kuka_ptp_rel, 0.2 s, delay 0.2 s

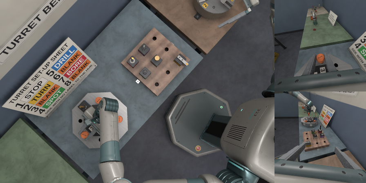R joints 10 56 34 125 -74 93 -19, 464 -386 286, 47 67 -57, 82 -57 0, 128. L joints 102 34 -119 93 -118 102 134, 698 416 159, 19 75 -63, 97 -24 0, 34. Torso joints 723. Camera 555 160 1221, 3 -6 -100, -86 -51 1

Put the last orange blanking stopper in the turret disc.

R: PTP_REL {A1 0.03, A2 0.01, A3 -0.05, A4 0.00, A5 -0.02, A6 -0.02, A7 0.02}
L: PTP_REL {A1 -0.40, A2 -0.13, A3 -0.06, A4 -0.38, A5 -0.16, A6 -0.21, A7 0.01}
L: GRIP(0.4)
